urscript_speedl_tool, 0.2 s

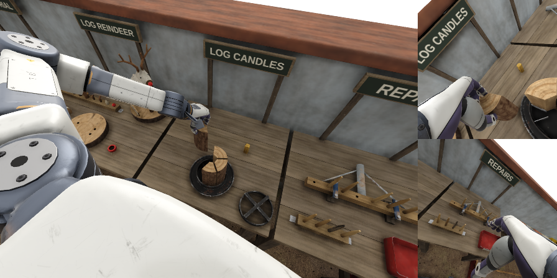R 464 471 -24, 0 100 0, 57 0 82, 96, tips 15 -12 123, 21 106 124, 4 106 125, -13 107 122, -28 104 102. L -33 605 481, 0 100 1, -68 0 -73, 25, tips 15 -19 124, 15 -73 125, 6 -45 62, -10 -42 56, -22 -41 51. Base. Head 35 55. Camera 1601, 0 82 57, 100 0 0

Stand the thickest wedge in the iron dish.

speedl(in_tool([0.000, 0.000, 0.000, 0.00, 0.00, 0.00]), a=5) # right
rq_move(0) # right
set_thumb([0.000, 0.000, 0.000]) # right
set_index([0.000, 0.000, 0.000]) # right
set_middle([0.000, 0.000, 0.000]) # right
set_ring([0.000, 0.000, 0.000]) # right
set_little([0.000, 0.000, 0.000]) # right
speedl(in_tool([0.054, 0.171, 0.001, -0.01, 0.01, 1.22]), a=5) # left
rq_move(229) # left
set_thumb([0.000, 0.000, 0.000]) # left
set_index([0.000, 0.000, 0.000]) # left
set_middle([0.000, 0.000, 0.000]) # left
set_ring([0.000, 0.000, 0.000]) # left
set_little([0.000, 0.000, 0.000]) # left
set_base([0.000, 0.000, 0.00])
set_head([0.00, 0.00])
